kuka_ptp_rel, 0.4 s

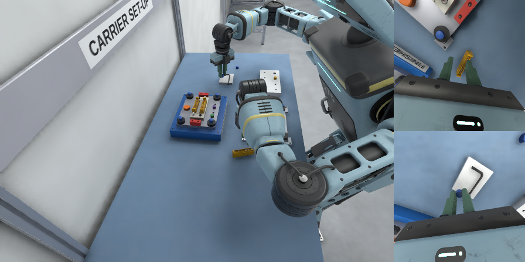R joints 121 70 -93 108 -90 89 -80, 472 -387 56, 1 -1 -100, -87 -49 0, 15. L joints 111 26 -81 115 87 -97 -73, 421 69 63, 0 -1 -100, -33 94 -1, 30. Torso joints 385. Base. Camera 553 613 670, 6 -70 -71, -100 0 -9

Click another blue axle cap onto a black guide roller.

R: PTP_REL {A1 -1.16, A2 -4.72, A3 1.90, A4 12.56, A5 -0.10, A6 0.87, A7 17.29}
R: GRIP(0.1)
L: PTP_REL {A1 -0.78, A2 3.25, A3 -0.13, A4 -0.95, A5 -0.56, A6 0.86, A7 -12.52}
